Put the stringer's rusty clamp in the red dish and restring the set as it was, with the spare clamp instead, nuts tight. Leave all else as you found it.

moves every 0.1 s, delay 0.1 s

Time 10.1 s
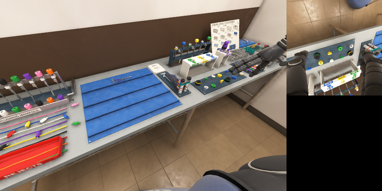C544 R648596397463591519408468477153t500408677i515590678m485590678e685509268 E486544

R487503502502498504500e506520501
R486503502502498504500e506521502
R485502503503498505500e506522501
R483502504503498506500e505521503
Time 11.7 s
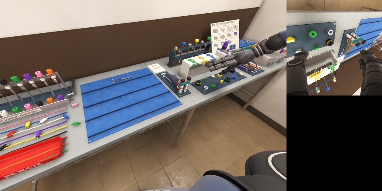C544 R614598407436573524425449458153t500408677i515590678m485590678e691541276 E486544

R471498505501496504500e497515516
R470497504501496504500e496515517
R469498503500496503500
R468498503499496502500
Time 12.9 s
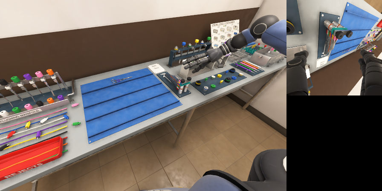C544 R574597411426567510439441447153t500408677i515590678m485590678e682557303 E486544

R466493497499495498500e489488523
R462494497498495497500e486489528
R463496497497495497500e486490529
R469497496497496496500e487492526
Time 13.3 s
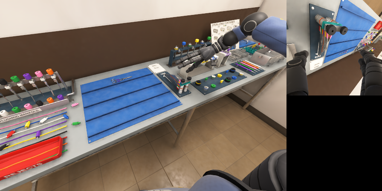C544 R563596411427568504441441445153t500408677i515590678m485590678e678554312 E486544

R477498495498497496500e488494519
R481498495498498496500e490493517
R482499495498498496500e491491516
R484500495497498496500e491489515
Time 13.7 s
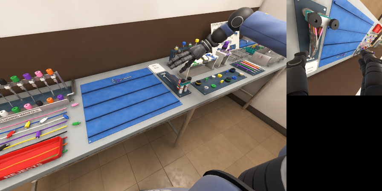C544 R552595409431572498441442444153t500408677i515590678m485590678e673550321 E486544

R485500496497499495500e490487515
R487499496498499495500e490486513
R488499495498499495500e490486512
R490499495498499494500e491486512
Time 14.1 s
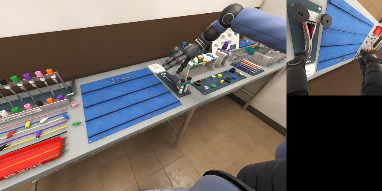C544 R546596407436577493438444445153t500408677i515590678m485590678e668544327 E486544

R490499495499499494500e491486511
R491498495499500494500e490485510
R493498495499500494500e490483509
R495497496499500494500e491483508
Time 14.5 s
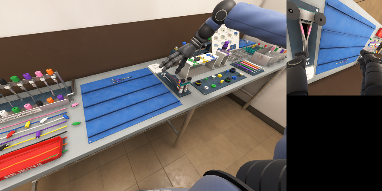C544 R542597406443582491434448446153t500408677i515590678m485590678e664537332 E486544

R496497497499500494500e491484508
R496497497499500494500e490484508
R498496497499501494500e491483506
R499496496500501494500e492483504
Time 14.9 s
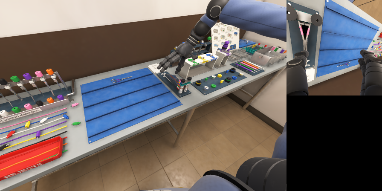C544 R541596405451586490429453447153t500408677i515590678m485590678e660529336 E486544

R500496497500501494500e492483504
R501496497500501493500e492483504
R502495497500501493500e490480504
R503495498500501494500e492481502
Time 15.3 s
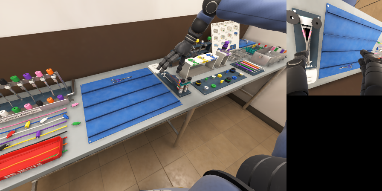C544 R541595404459591490424460448153t500408677i515590678m485590678e656521337 E486544

R504494498500502494500e493483501
R505495497500502494500e492483501
R505494498500501494500e493483500
R505493498501502494500e493483500
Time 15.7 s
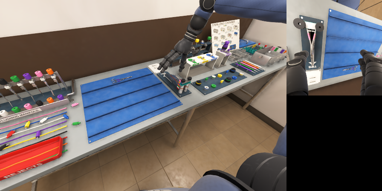C544 R544594403468594491419468450153t500408677i515590678m485590678e652510337 E486544

R506494498501502494500e494484499
R506493498500502495500e493484499
R507493498500502495500e493485499
R507493498501502494500e494485498
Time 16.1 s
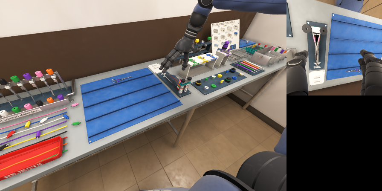C544 R547592403474596492416474452153t500408677i515590678m485590678e650505337 E486544

R507493498501502495500e494486498
R507493499501502495500e495486497
R508493499501502495500e495487497
R508492498501503495500e496488497
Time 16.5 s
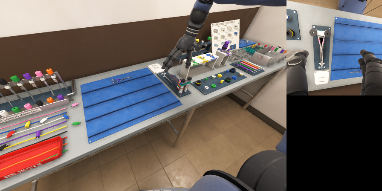C544 R551589403482598494413481455153t500408677i515590678m485590678e648498335 E486544

R508493498501503496500e495488497
R507493499501502496500e495489497
R507493499501502496500e496490497
R507493498501502496500e496490497
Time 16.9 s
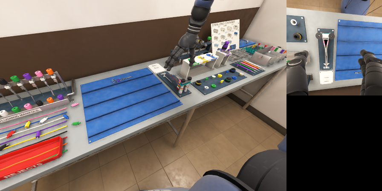C544 R555587403488599496410487458153t500408677i515590678m485590678e646492333 E486544

R507493498501502496500e497491497
R507493498501502497500e497492497
R506493499501502497500e497492497
R506494499500502497500e497493498
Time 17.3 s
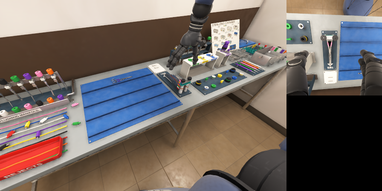C544 R559584403493600498408493461153t500408677i515590678m485590678e644486331 E486544

R505495498500501497500e497494498
R505494498501501498500e498495497
R505494498501502498500e499495497
R504495498501502498500e498496499
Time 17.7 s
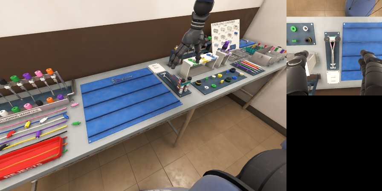C544 R561582403496600499407496463153t500408677i515590678m485590678e644483329 E486544

R503495499501501498500e498497500
R503496499e499498499
R502496498500501499500
R502497498500501499500
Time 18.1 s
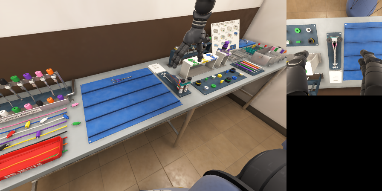C544 R564581403499600500406499465153t500408677i515590678m485590678e643481328 E486544

R501497498
R500498499500500499500
R500498499
hold
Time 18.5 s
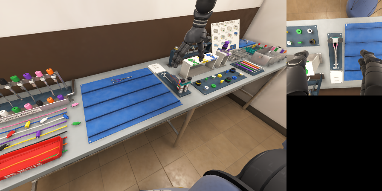C544 R564580403500600500406500465153t500408677i515590678m485590678e642480328 E486544

hold
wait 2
R498498498
R498497497
hold
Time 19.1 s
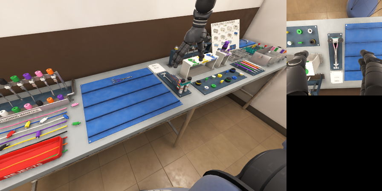C544 R564580403500600500406500465153t500408677i515590678m485590678e642480328 E486544

hold
hold
Rt500506500i500494500m500494500
Rt500512500i500488500m500488500
Rt500511500i500489500m500489500
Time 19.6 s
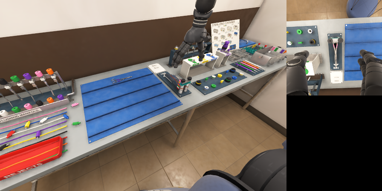C544 R564580403500600500406500465152t500412677i515586679m485586679e643480328 E486544

Rt500509499i500490499m500490499
Rt500507499i500490499m500489499
Rt500506500i500489500m500489500
Rt500506500i500488500m500488500
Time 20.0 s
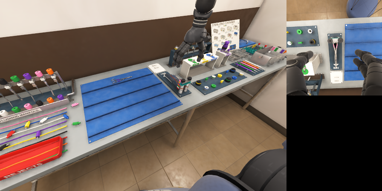C544 R564580403500600500406500465122t500425677i515570678m485569678e643480328 E486544

Rt500507500i500488500m500487500
Rt500508500i500488500m500488500
Rt500508500i500488500m500488500
Rt500509500i500488500m500488500
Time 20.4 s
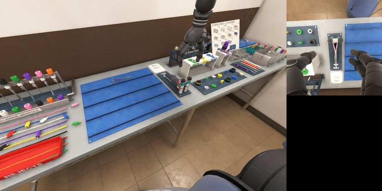C544 R564580403500600500406500465098t500434677i515555678m485555678e643480328 E486544

Rt500509500i500488500m500488500
Rt500509500i500488500m500488500
Rt500510500i500488500m500488500
Rt500510500i500488500m500488500
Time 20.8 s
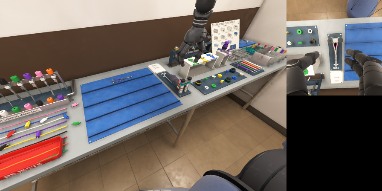C544 R564580403500600500406500465073t500446677i515541678m485540678e643480328 E486544

Rt500511500i500488500m500488500
Rt500512500i500488500m500489500
Rt500512500i500495500m500495500
Rt500512500i500496500m500496500
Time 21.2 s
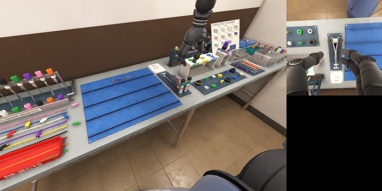C544 R564580403500600500406500465048t500458677i515528678m485528678e643480328 E486544

Rt500512500i500498500
Rt500502499i500497499m500497499
Rt500512496i500488497m500489497
Rt500502500i500499500m500499500
